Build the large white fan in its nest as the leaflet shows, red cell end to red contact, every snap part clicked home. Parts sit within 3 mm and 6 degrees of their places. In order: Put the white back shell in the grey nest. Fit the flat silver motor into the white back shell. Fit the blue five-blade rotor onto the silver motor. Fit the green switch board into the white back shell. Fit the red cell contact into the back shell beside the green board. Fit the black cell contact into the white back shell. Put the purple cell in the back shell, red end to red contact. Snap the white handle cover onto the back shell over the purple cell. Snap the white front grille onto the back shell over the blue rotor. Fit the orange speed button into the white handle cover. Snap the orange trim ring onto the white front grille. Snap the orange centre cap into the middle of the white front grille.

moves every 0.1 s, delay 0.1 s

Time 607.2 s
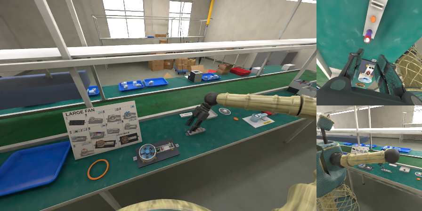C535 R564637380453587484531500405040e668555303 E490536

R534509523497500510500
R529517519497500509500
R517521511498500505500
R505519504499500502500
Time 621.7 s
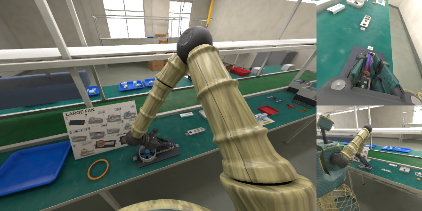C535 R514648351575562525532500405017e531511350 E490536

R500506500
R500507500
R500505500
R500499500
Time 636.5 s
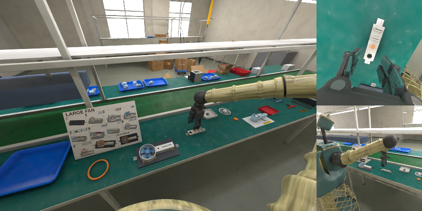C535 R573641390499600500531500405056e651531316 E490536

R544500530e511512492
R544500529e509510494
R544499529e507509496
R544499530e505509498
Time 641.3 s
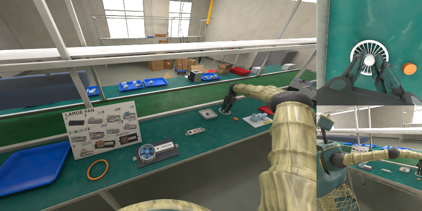C535 R666657451500600500531500405026e639563340 E490536

hold
R499500500500500500492
hold
hold
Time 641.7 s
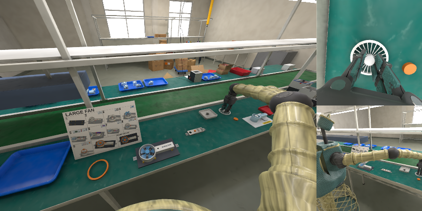C535 R666657451500600500531500405026e639563340 E490536

R500499499
R500497499
R500488500
R499476499
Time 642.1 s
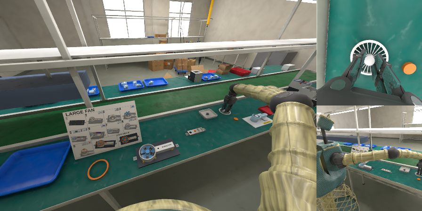C535 R667655451500600500531500405026e640562339 E490536

R494464496e508482489
R487458492
R474466484500499500500
R461481477
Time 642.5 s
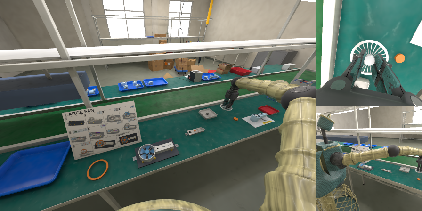C535 R660641448500600500532500405026e643551332 E490536

R454492472
R452496472499499500500e515488479
R453499472e514493480
R454500472e511494484
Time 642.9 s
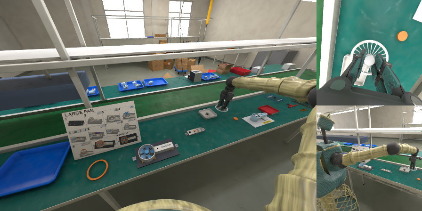C535 R640639436501600500533500406026e650544322 E490536

R454501472499499501500e509494486
R455501472e507494488
R456502472e505494490
R457502472499499501500e503494493
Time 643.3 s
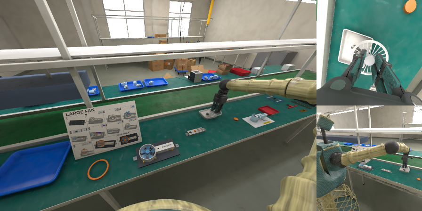C535 R622639424501600500534500406026e655540316 E490536

R457502473e502493494
R455501473e500493496
R454500472500499500500e498492498
R454500472e496491500
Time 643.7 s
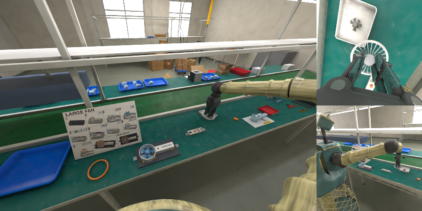C535 R602639412501600500535500406026e655536314 E490536

R454500472e494490503
R455501472499499501500e492491505
R455500473e490490507
R454499473499499501500e489490508
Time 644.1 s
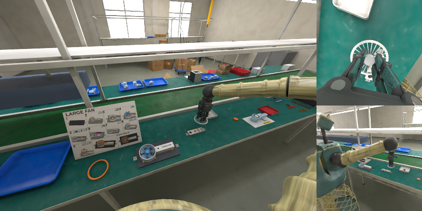C535 R582639400500600500536500407026e652532316 E490536

R454499473e486489510
R455501472500499500500e483488512
R455500473500499500500e482487513
R454500473e480487515
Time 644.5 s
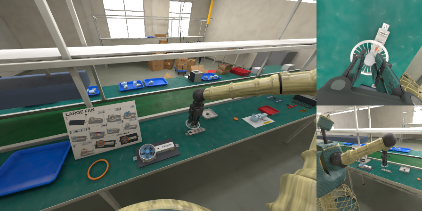C535 R563639388501600501538500407026e645526321 E490536

R454500473499499501500e477487516
R455500473e475487516
R455500472499499501500e473486516
R455501472e470488518
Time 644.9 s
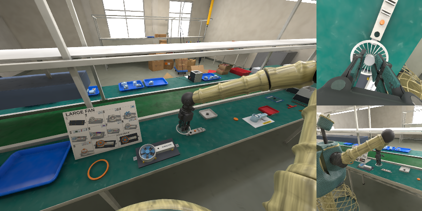C535 R543639376500600500539500408026e633519328 E490536

R454500473500499500500e468488519
R454500473e465488519
R455500473500499501500e463488518
R455500472e462489517
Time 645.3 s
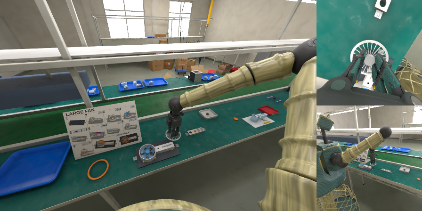C535 R523639364501600500540500408026e617514336 E490536

R455500473499499501500e459490517
R454501473e456491516
R454500473e454492515
R455500473500499501500e454492513
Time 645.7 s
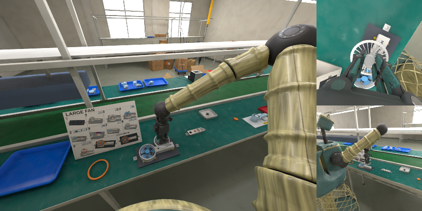C535 R503639352501600500541500409026e598509343 E490536

R456502474e453494513
R460505476e455498512
R472510484e466503510
R485514492e479506509
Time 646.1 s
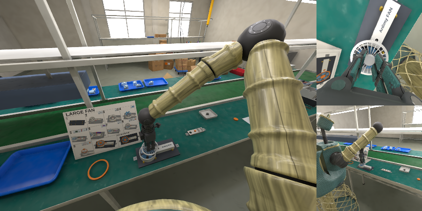C535 R487642342501600500542500409026e579507348 E490536

R495510498
R499504500
hold
hold
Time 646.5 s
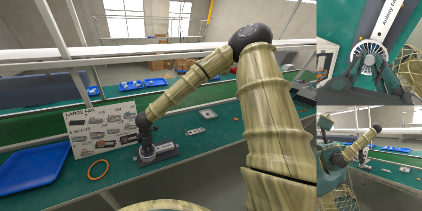C535 R486645342500600500542500409026e576509350 E490536

hold
hold
R500500501
hold
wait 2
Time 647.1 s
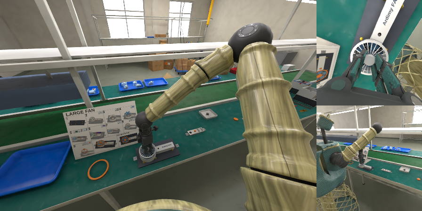C535 R486645342500600500542500409026e576509350 E490536

R500499500
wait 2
R500500500
hold
R500501500
R499503500
R499505500
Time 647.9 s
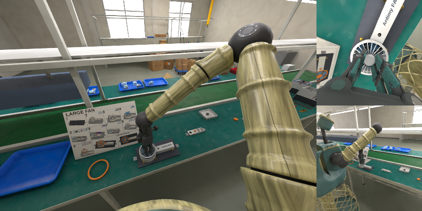C535 R486645342500600500542500409026e576509350 E490536

R499506500
R500506500
R500505499
hold
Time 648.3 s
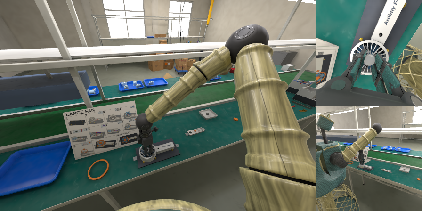C535 R486647342500600500542501409026e574510351 E490536

R500500500
hold
hold
hold
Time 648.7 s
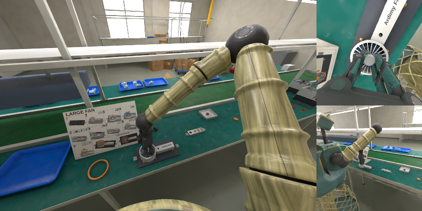C535 R486647342500600500542500409026e575510351 E490536

R499500499
hold
R499501499
R499502499
R499504499
R499505499
R500506500
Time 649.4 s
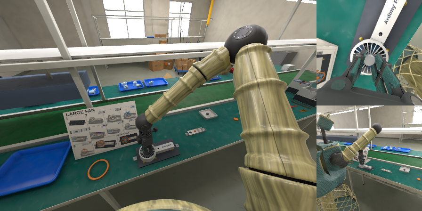C535 R485648342500600500542500409026e574510351 E490536

R500507500
R500509500
R500511500
R500512500
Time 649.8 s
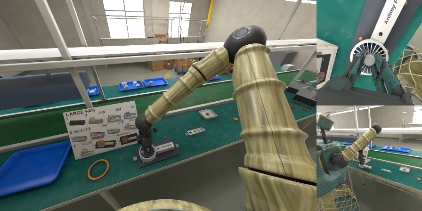C535 R485648342500600500542500409026e573510351 E490536

R499514499
hold
hold
R500507500
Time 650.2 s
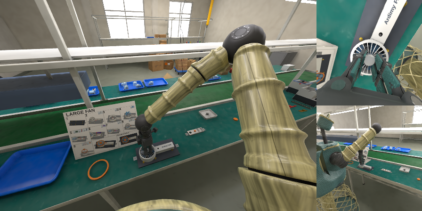C535 R485648343501600501542501409026e572509351 E490536

R500500500499500500513
R500499499
hold
hold
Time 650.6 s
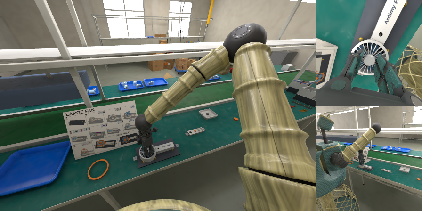C535 R486648342501600500542500409039e573509351 E490536

hold
hold
R502490501e511498497
R507480504500501500497e520494492
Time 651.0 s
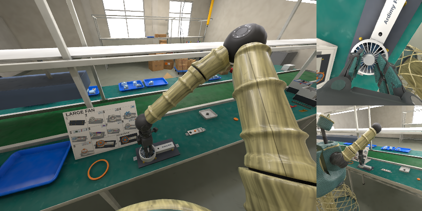C535 R486648342501600500542500409039e575509350 E490536

R521481511e530493489
R536488519501501498500e539495488
R544495523501501497500e541499487
R547499524502501496500e539501487
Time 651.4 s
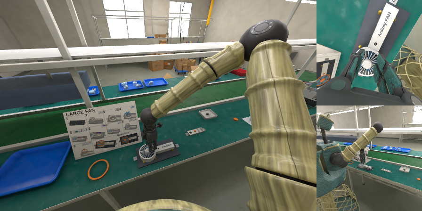C535 R497641348502600501540500409036e591507345 E490536

R546500524502502496500e537502487
R547500524502502496500e535500485
R547500524502501495500e533501485
R547500524502501495500e531503485
